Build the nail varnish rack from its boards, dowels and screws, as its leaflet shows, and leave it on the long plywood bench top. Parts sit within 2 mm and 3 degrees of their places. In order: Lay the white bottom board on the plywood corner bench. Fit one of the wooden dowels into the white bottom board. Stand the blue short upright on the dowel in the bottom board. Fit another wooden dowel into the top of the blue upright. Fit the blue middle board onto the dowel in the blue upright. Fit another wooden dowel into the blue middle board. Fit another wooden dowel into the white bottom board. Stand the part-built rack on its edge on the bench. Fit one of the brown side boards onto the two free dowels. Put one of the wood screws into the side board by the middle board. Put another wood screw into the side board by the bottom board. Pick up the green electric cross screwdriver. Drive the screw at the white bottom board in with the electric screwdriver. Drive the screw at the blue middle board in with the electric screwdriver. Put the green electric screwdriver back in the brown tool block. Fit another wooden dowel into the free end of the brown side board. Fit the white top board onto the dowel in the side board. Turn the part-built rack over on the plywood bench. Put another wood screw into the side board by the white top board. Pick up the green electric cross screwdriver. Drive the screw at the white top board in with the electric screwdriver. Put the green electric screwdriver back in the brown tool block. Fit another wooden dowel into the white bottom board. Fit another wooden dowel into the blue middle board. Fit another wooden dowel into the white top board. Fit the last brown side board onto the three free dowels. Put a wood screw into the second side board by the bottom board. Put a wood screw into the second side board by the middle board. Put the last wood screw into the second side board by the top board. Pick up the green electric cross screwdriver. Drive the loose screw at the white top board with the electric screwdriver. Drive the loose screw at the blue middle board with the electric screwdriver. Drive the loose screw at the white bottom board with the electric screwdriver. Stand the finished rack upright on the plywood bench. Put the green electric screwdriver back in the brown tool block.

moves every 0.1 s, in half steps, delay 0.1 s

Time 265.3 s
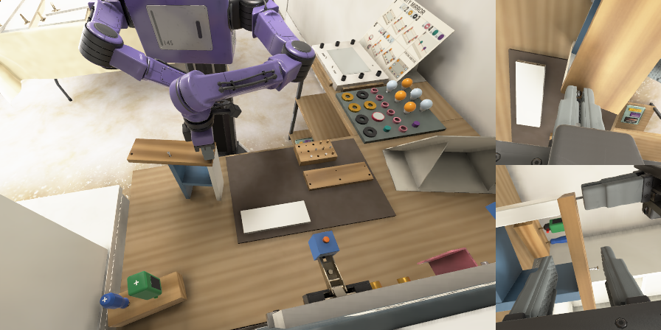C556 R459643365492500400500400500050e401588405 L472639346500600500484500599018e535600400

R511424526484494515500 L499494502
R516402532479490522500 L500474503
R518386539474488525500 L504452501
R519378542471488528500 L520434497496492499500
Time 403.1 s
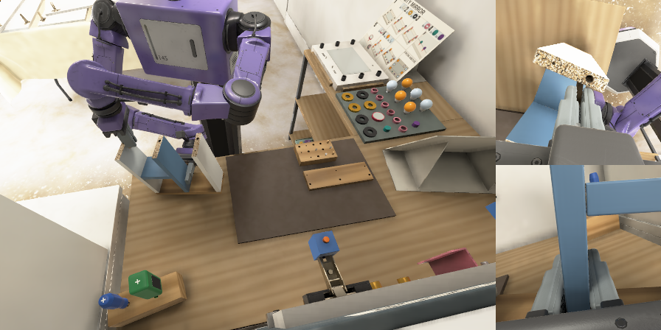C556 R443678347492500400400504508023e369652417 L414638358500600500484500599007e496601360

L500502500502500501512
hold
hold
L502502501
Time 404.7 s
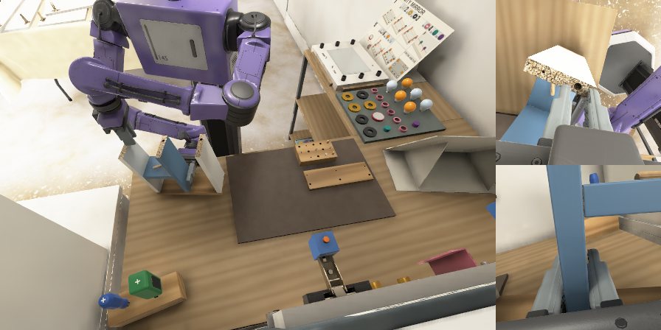C556 R444679348491499400400503509023e371652418 L413638361498600501484499599019e495602360

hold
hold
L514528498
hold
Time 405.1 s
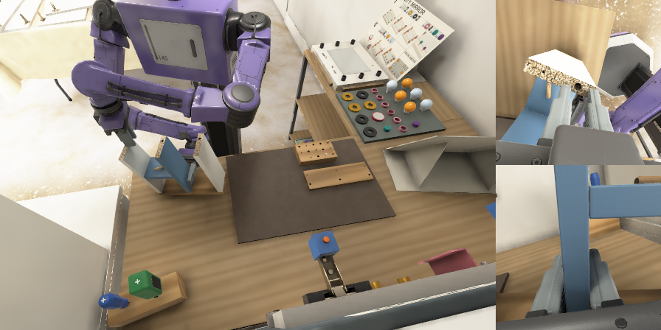C556 R445680348491499400400502509023e372653418 L412639361496600501484498599019e495604360

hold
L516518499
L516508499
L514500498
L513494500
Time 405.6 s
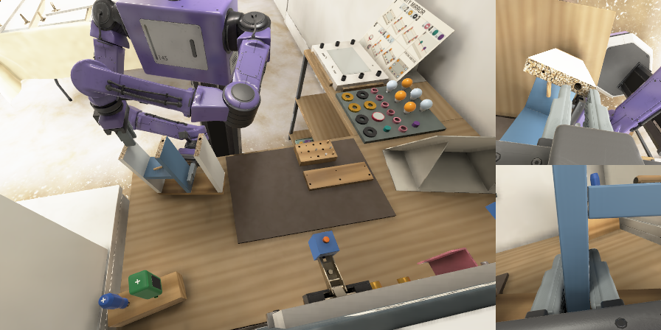C556 R444679348491499400400502509023e372653418 L412638361497600501484498599019e496604360

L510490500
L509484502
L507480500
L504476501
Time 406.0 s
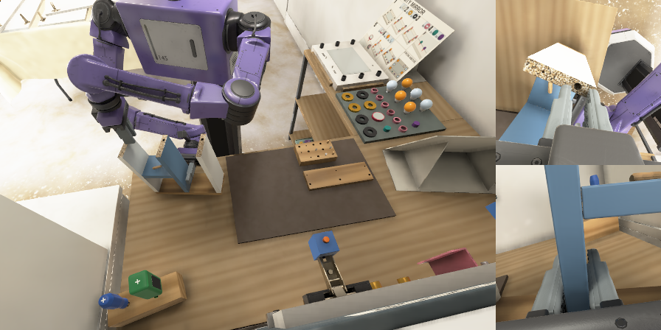C556 R444678347491499400400502509022e371652418 L413636361499600501484499599018e496601360

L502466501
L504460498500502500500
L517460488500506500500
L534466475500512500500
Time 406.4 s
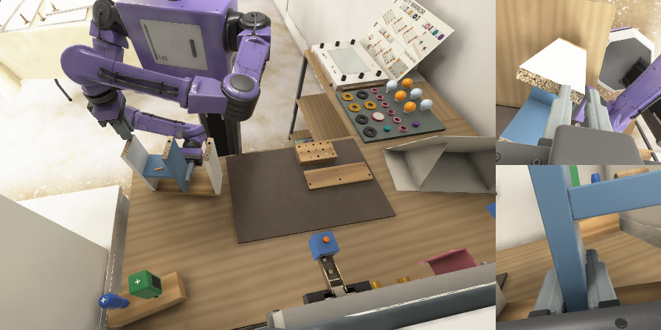C556 R444678347492500400400500508020e370652417 L414630361499600501485499599019e495598360

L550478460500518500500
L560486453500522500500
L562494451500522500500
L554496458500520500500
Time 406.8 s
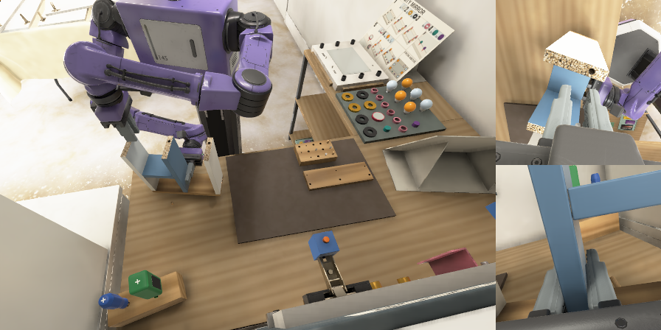C556 R444678347492500400400500508020e370652417 L422627354499600501495499600019e502594359

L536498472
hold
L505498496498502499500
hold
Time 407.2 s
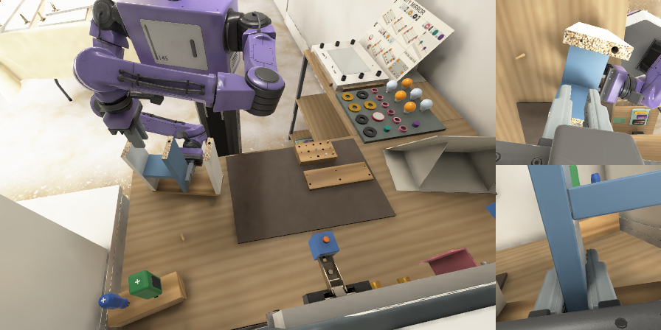C556 R444678347492500400400500508020e370652417 L428626349499600501502499600019e509593359

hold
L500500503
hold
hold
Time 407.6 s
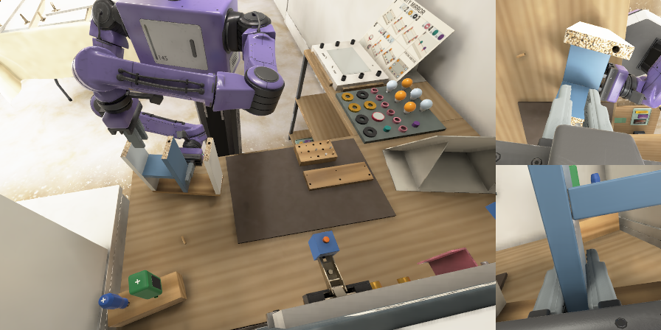C556 R444678347492500400400500508020e370652417 L428626349499600500502500600019e509593359

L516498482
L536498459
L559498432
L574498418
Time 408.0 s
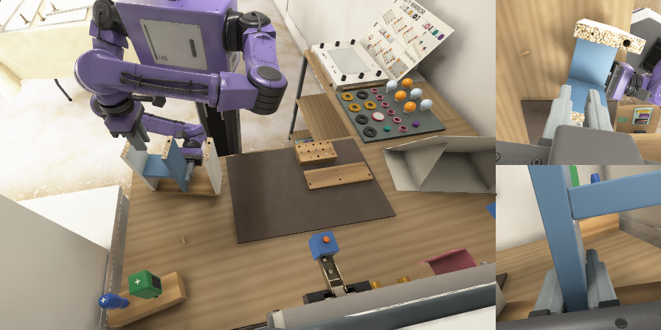C556 R443678347492500400400501508020e370652417 L431626345500600500502500600019e511592359

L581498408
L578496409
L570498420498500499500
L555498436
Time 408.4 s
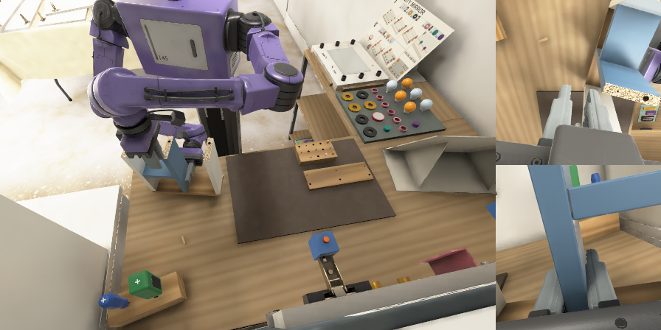C556 R444678347492500400400500508020e370652417 L444626330499600501502499600019e520591360

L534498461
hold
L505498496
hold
